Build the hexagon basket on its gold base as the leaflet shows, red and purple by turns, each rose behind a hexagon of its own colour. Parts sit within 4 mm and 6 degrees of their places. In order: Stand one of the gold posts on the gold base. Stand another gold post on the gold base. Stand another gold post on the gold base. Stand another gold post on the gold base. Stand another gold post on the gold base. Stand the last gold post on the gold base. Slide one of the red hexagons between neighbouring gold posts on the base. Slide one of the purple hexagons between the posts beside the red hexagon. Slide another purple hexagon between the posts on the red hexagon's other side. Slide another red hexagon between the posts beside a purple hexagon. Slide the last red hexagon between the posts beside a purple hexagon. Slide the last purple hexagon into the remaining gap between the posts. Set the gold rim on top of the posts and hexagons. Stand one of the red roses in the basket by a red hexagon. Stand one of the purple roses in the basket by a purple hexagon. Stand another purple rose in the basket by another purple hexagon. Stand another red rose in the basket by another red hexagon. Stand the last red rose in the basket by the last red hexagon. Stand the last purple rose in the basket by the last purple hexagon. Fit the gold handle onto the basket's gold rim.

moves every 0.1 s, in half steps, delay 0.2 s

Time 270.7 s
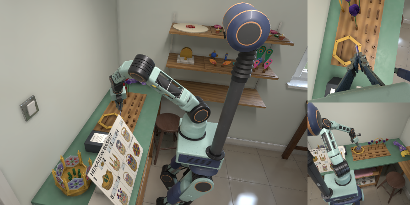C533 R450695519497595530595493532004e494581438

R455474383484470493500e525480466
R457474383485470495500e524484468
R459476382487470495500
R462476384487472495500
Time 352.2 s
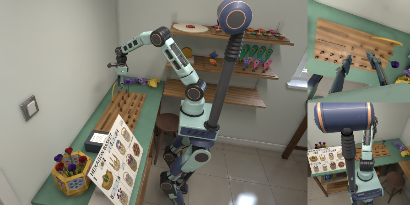C533 R448683583492600505463492592056e513575531

R529504621
R525504603504500499500
R521506586504500499500
R515510566
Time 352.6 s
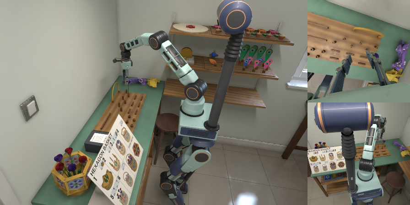C533 R454684610496600508464491593056e512585545

R507516541
R502522520
R499514506
hold
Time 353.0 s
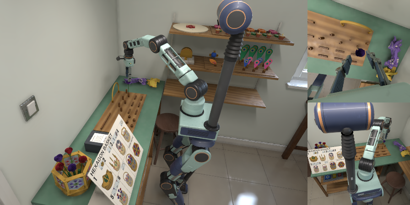C533 R457686623496600508464491593056e512592552

hold
hold
R498528502
R499554504500500500496
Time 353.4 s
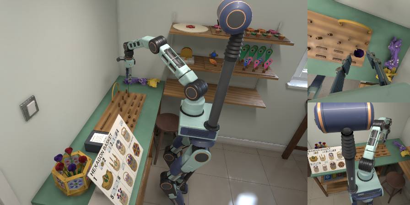C533 R457688623496600509464490593056e512592552

R499548504
R500524502
R500508502
hold
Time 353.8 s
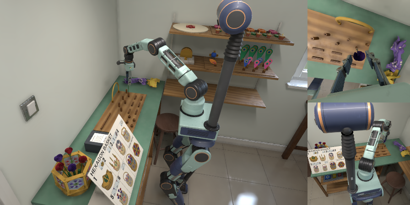C533 R457696624496600509464490593052e511596553

hold
R500500500500500500479
hold
hold
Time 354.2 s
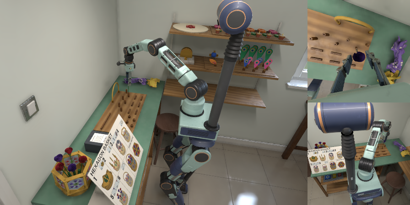C533 R457697624496600509464490593052e511596554

hold
hold
hold
hold
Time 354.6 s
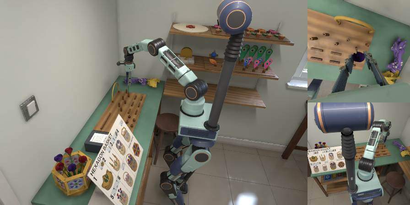C533 R457697624496600509464490593039e511596554

R500500500500500500504
hold
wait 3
R500480500
R500460500
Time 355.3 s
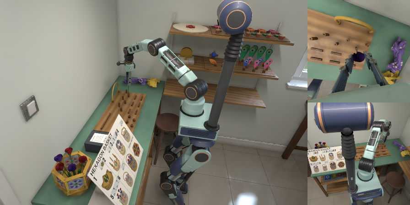C533 R457697624496600509464490593039e511596554

R500438500
R498428492
R482432457e498462462
R465444416500504500500
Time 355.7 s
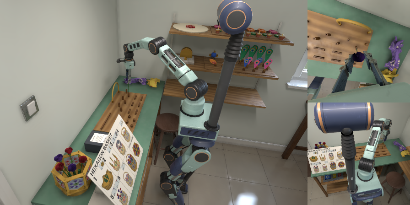C533 R457687624496599509464490593039e513591552

R453460389498508498500
R454470383496510499500
R457476380496512499500
R459474380496514499500
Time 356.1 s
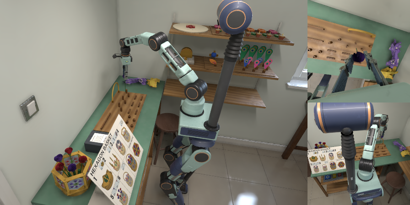C533 R449676605496600509468491594039e511581537

R459474378496514499500
R462474381496516501500
R463474377494518501500
R467474378494518499500
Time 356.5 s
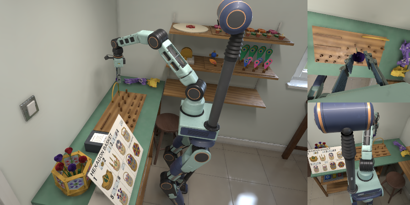C533 R441670579497600507477493597039e511574523

R469474376494518499500
R471474375494518501500
R473474375494520501500
R475474376494520499500e503492446
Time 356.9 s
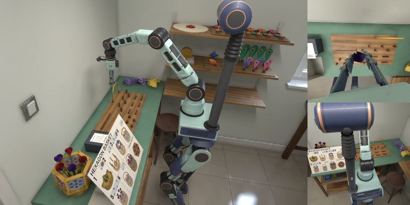C533 R434665552498600504491496600039e512570511

R475474376494520499500
R478474374494522501500
R481474375494522501500
R485474374494520501500
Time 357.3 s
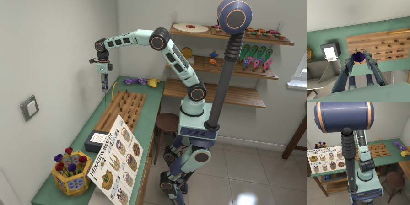C533 R429659525498600501507499600039e513569500

R485474374494520499500
R487474376494520499500
R489474373494520501500
R492474371496520501500
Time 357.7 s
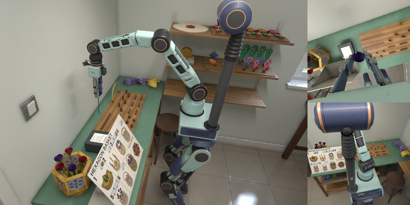C533 R426653498498600498523503597039e513569490

R495474374496520501500
R495476374494518501500
R497480374494518501500
R498490371494516499500
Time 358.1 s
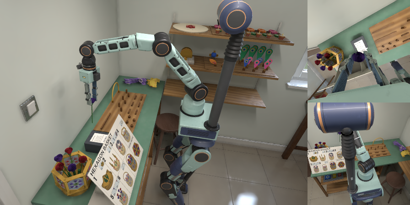C533 R424647470497600496538505593039e513571480

R496512372496516499500
R494536380496514501500e487540441
R493562393496512501500
R492582410497510503500
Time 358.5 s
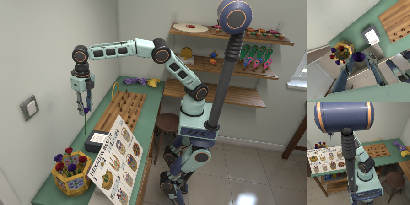C533 R424647443496600493549508587039e510578469

R490592435497508503500
R490590455496506501500
R490578472
R490564484
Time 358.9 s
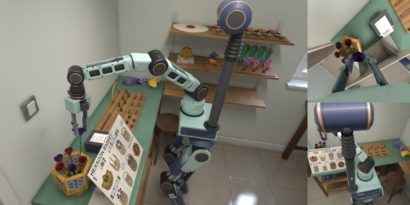C533 R422665425496600492555509583039e506588461

R494544491
R497528495
R500514498
R500504500
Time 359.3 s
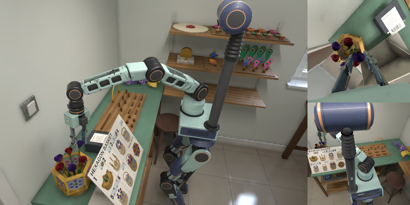C533 R421677421495599491556510582039e504593459

hold
hold
hold
R500502500
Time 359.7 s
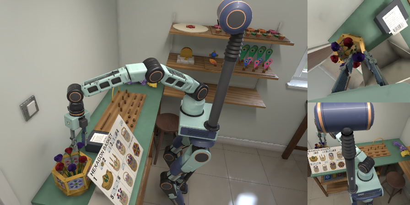C533 R421678421495599491556510582039e504593459

R500506498
R500510498
R497510497
R498510498
R500512498
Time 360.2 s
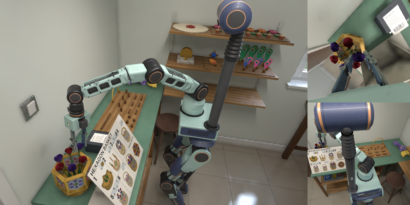C533 R420680421495599491556510582039e504594458

R500512498
R500510498
R498510498
R498512498
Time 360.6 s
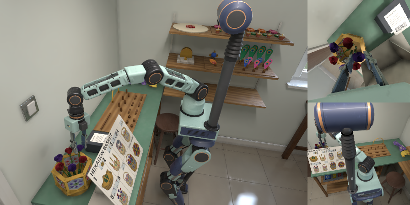C533 R420683420495599491556510582039e503595458

R498512498
R500512498
R500510498
R499510496
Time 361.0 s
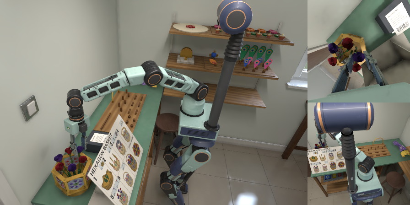C533 R420685420495599491556510582039e502596458

R497512497
R498512498
R500510498
R500508498
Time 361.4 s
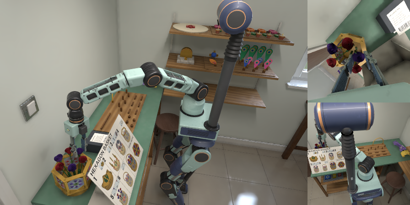C533 R419688419495600491556510582039e502598457

hold
hold
R500504500500500500517
hold
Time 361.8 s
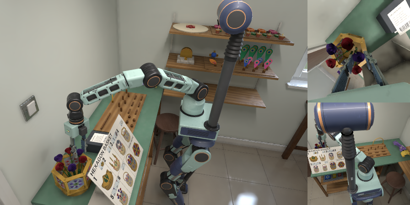C533 R419688419495600491556510582039e502598457

hold
hold
hold
hold
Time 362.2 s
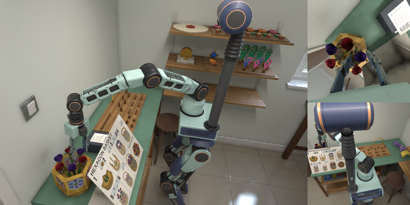C533 R419689419495600491556510582056e502599457

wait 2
R501466504
R503438514500500500470
R505442552500502502500
R508472592502504502500
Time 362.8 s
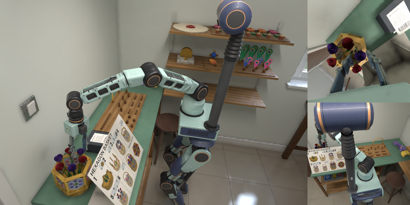C533 R419682420495599491556510582056e503595458

R505492618504510501500
R507502625508514500500
R507508625510518500500
R506510628510520500500
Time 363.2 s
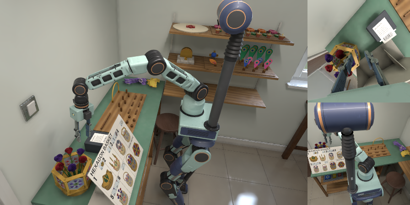C533 R421679443493600494561509579032e507583466

R505510626510522500500
R505508624511524502500e506484519
R507508625513524501500e503488516
R507508623513524503500e500494516
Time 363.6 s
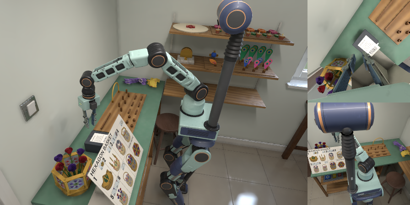C533 R422681471492600503573504568026e508578473

R505508626513526503500
R507508625513528501500
R507508625515528501500
R507510625515528503500
